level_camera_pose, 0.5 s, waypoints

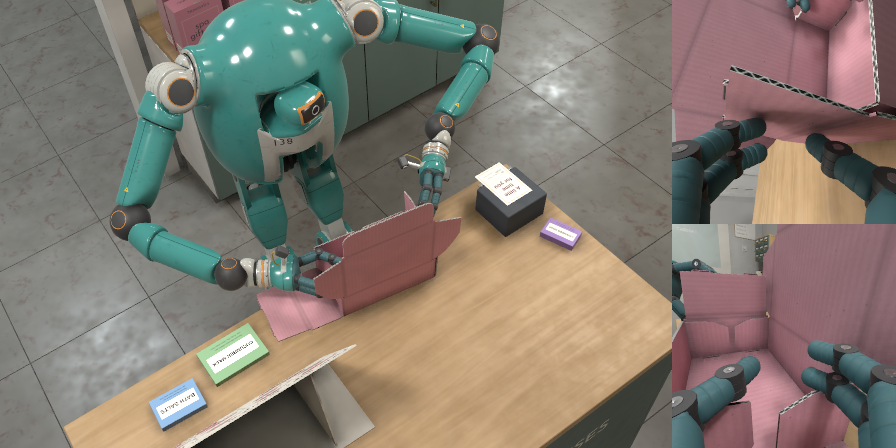R -100 1375 990, 100 3 0, 0 -10 -99, 35, tips 0 -28 145, 12 27 146, -12 21 145. L 94 1354 1119, -22 22 -95, -21 94 27, 30, tips 0 26 143, 12 -22 145, -12 -21 145. Base. Camera 1459, -6 77 63, 100 8 0
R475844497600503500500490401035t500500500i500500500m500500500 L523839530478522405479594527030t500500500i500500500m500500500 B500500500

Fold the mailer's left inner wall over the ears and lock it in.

R475847497600503500501492400037i500499500m500505501 L522840530479522405489596525043t500503502i500487503m500493502 B501500500
